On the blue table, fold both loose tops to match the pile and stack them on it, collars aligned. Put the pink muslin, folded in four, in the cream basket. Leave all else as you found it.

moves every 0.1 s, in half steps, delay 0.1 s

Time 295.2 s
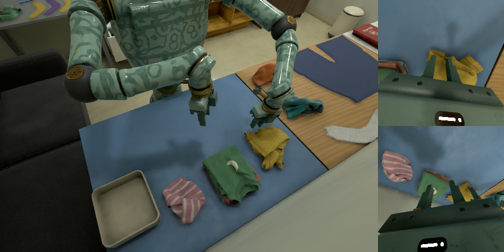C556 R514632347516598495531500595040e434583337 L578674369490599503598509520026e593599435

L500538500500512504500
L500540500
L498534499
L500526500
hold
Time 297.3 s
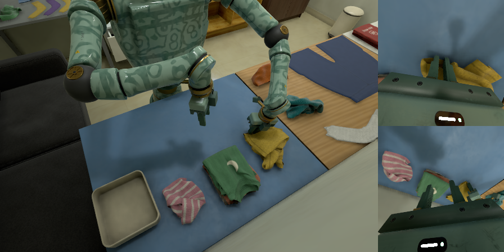C556 R514632347517598495530500595040e434583337 L577686369488599504599511513012e589605433

L495504502
L495506502502500501495
L495506502
L493504501
hold
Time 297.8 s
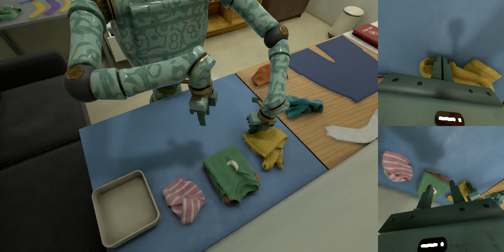C556 R514632347517598495531500595040e434583337 L576686368488599504598511513002e589605433

hold
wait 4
R497498501 L499498502498500499500
R493496501499498497500 L498488503497500498500
R486494501499494497500 L500472504495498497500
R480494503499492497500 L500454504491496495500
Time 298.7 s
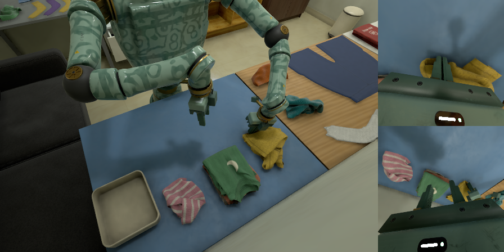C556 R513632347518598495530500596040e432583337 L576684369489599502599511513002e591604435

R476494503497490496500 L500442504488496493500
R477492501498488495500 L500436504488496493500
R476490498499488493500 L498432503488494493500
R476492498498488492500 L495432504488494493500
R479494497498488492500 L495432504487496495500
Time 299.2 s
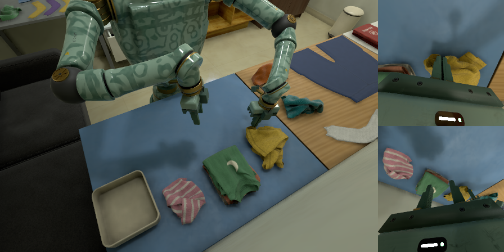C556 R507630347523597495520500598040e423585337 L576668369496599491598506516002e598596442

R480492496499488490500 L495430504487496495500
R480492496499488490500 L495432504487496495500
R480494496499488490500 L495432504488496493500
R480494496500488491500 L494432506488496493500
R480492496500488491500 L495430504486496492500
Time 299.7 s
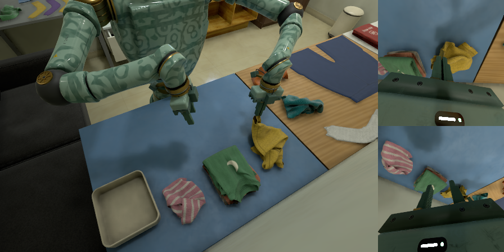C556 R502628346532595497509500600040e413588338 L575650370502598478598502520002e602588448

R481490497499490490500 L495432504485496494500
R481492497499490490500 L495432504487496495500
R481490497499490490500 L494430506487496495500
R481490497500490491500 L493432505487496495500
R483488497500492491500 L494432503484496496500
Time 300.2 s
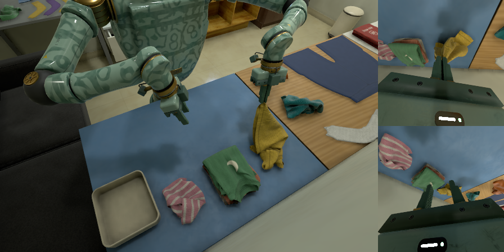C556 R497626344541591500499500600040e403589340 L573632371508594466597500523002e604581453

R482488495500492491500 L494432503484496496500
R483488497501492489500 L492430502484496496500
R481488497501492489500 L492430502484496496500
R481486497500492491500 L491430504486498497500
R484486496500492491500 L491430504486498497500
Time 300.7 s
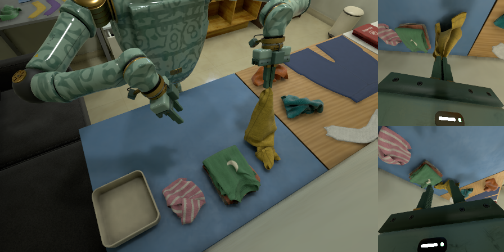C556 R492623343548587504491500600040e394590342 L571613372513587453596500527002e606575456

R486486497500492491500 L492430502484496496500
R485486498501492489500 L490432501484496496500
R485486498501492489500 L489430503484498496500
R485486498501492489500 L488430505484498496500
R486486501501492489500 L487432502483498493500
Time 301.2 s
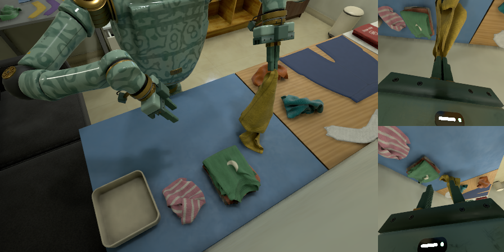C556 R488619342556583509484500599040e387590346 L569595373518579441596500529002e606567457

R488484500501492489500 L484432500483498493500
R487484499504490489500 L482432499482498495500
R488484500504490489500 L479432500482498495500
R487484502504492489500 L478432499482498495500
R488484500501492489500 L478434499484498496500
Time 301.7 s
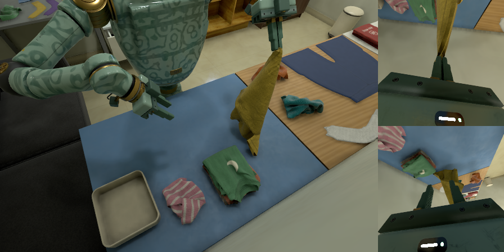C556 R485615342563576516476500597040e381590349 L564576373523567430595500531002e604559454

R488484500501492489500 L480440498485498494500
R492486502502494492500 L483448497487498495500
R495490502501496494500 L487462499490498497500
R497496501502498497500 L491476500
R499498502501498498500 L496490500498500499500
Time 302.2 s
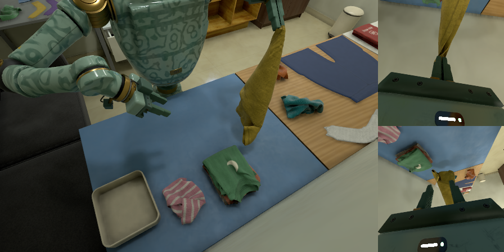C556 R483612342568571520471501596040e378590351 L559563372527558423595500533002e602552451

L498496499498500499500
hold
hold
hold
hold
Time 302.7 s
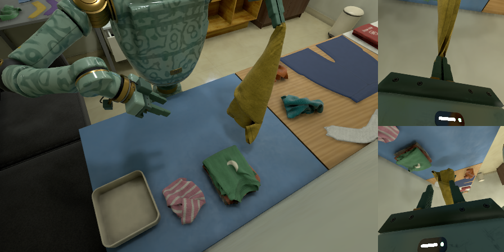C556 R483611342568570521470500595040e378590351 L559562372527557423595500533002e602552451

hold
hold
hold
hold
hold
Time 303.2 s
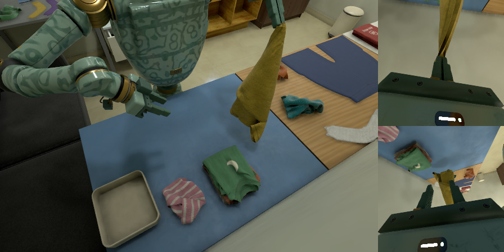C556 R483611342568570521470500595040e378590351 L559562372527557423595500533002e602552451

hold
hold
hold
hold
hold
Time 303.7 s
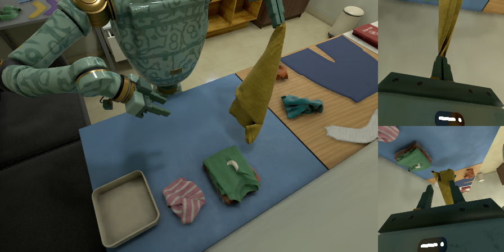C556 R483611342568570521470500595040e378590351 L559562372527557423595500533002e602552451

hold
hold
hold
hold
hold
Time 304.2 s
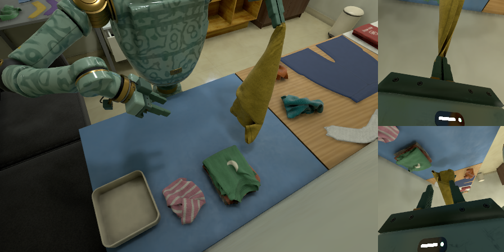C556 R483611342568570521470500595040e378590351 L559562372527557423595500533002e602552451

hold
hold
hold
hold
hold
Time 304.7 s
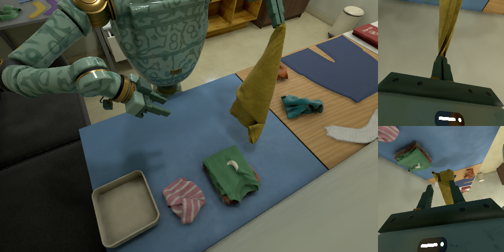C556 R483611342568570521470500595040e378590351 L559562372527557423595500533002e602552451

hold
hold
hold
hold
hold
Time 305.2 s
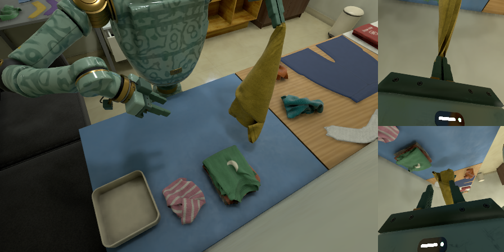C556 R483611342568570521470500595040e378590351 L559562372527557423595500533002e602552451

hold
hold
hold
hold
hold
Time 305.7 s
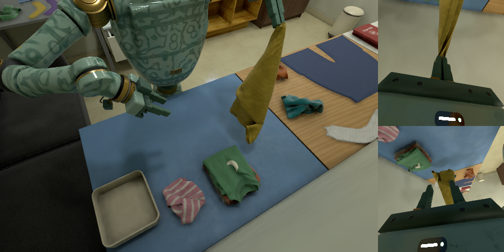C556 R483611342568570521470500595040e378590351 L559562372527557423595500533002e602552451

hold
B496500500
B485500500
B470500501
B461499501
B463499501
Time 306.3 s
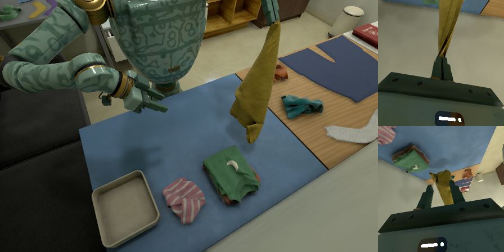C556 R478611352568570521470500595040e373590360 L555562381527558423594500533002e597552460

B475500500
L505504491
R506504490 L509506489
hold
hold
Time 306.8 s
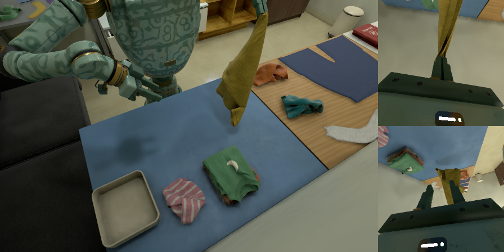C556 R476612356568571521470500595040e370590365 L552563386527558423594500533002e595552466

hold
hold
hold
hold
hold
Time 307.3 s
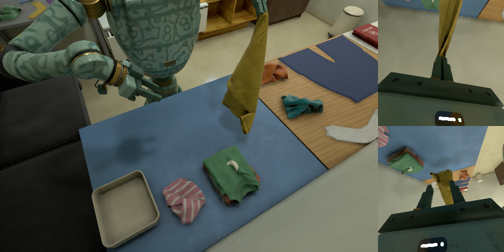C556 R475612357568570521470500595040e370590365 L552562387527558423594500533002e595552466

hold
hold
hold
hold
hold
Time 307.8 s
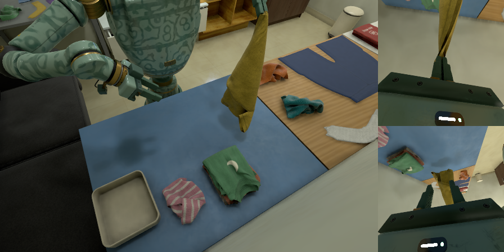C556 R475611357568570521470500595040e370590365 L552562387527557423594500533002e595552466

hold
hold
hold
hold
R499502502 L499506502
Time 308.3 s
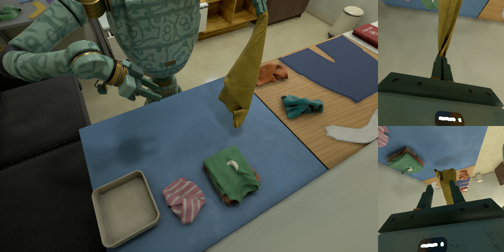C556 R475611357568570521470500595040e370590365 L552562387527557423594500533002e595552466

R497508501 L499514502502500501500
R495516502501498498500 L497526501503500502500
R492522502502498497500 L496538500506500501500
R489528503502498497500 L493546501506500501500
R489532503500498496500 L491548500507500504500
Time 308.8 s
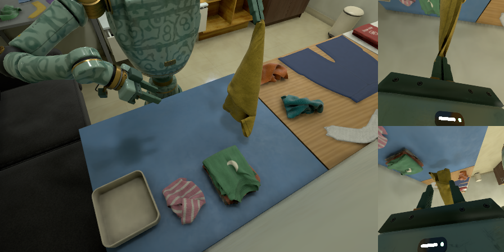C556 R474616358569569523469500595040e368591368 L551570387526560425594500533002e595555465

R489532503500498496500 L488546500507500504500
R488532505503496495500 L485542498508500502500
R488532505503496495500 L478538495508500502500
R486532504501498494503 L472534489508500502500
R487530502501498494500 L465530485508500502500
